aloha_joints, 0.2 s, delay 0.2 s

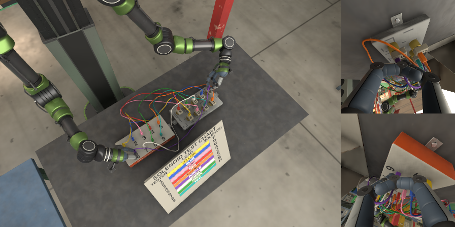R joints -13 3 92 53 -54 144, 525 26 896, -1 53 -85, -75 -56 -35, 0, tips 0 -14 145, 12 -21 98, -12 6 143. L joints 70 23 62 71 -102 114, 381 558 901, 26 -62 -74, 90 -11 41, 0, tips 0 15 145, 12 22 98, -12 -6 142. Torso joints 698. Base. Camera 806 76 1979, -33 18 -93, 46 89 1
[1.217, 0.396, 1.076, 1.232, -1.785, 1.988, 0.00, 0.000, 0.015, 0.145, 0.012, 0.022, 0.098, -0.012, -0.006, 0.142, -0.219, 0.056, 1.604, 0.932, -0.939, 2.519, 0.00, 0.000, -0.014, 0.145, 0.012, -0.021, 0.098, -0.012, 0.006, 0.143, 0.698, 0.000, 0.000, 0.000]

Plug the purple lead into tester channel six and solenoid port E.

[1.215, 0.391, 1.075, 1.228, -1.780, 1.982, 0.02, 0.000, 0.024, 0.145, 0.012, 0.021, 0.097, -0.012, -0.016, 0.143, -0.224, 0.055, 1.601, 0.926, -0.937, 2.521, 0.00, 0.000, 0.000, 0.140, 0.012, -0.021, 0.098, -0.012, -0.010, 0.134, 0.697, 0.000, 0.000, 0.000]
